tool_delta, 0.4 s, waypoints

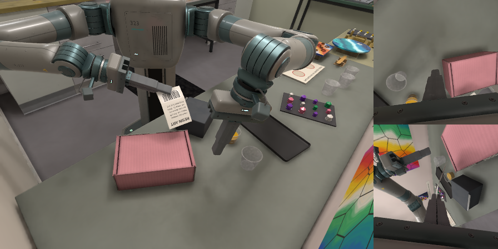R -41 350 520, 94 33 2, -30 82 49, 0. L 102 423 366, -20 98 -3, -97 -21 -15, 0. Base. Camera 550, 3 68 73, 100 -5 0

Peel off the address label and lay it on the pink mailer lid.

R553489484513522509499 L500500500500500500501 B500500500
